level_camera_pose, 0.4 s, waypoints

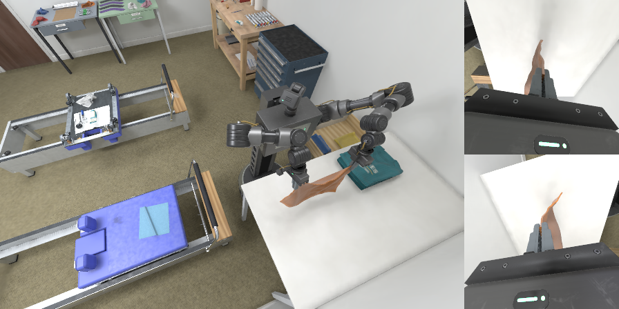R 293 892 387, 12 96 -26, -40 28 87, 3. L 636 946 518, -7 98 -19, 32 -16 -93, 3. Base. Camera 2081, -2 84 54, 100 2 0
R573723347512596474460528587003 L659736379493598481532484407003 B500500500

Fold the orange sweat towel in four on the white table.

R572730348507598480466521591004 L660730381507598480534479408003
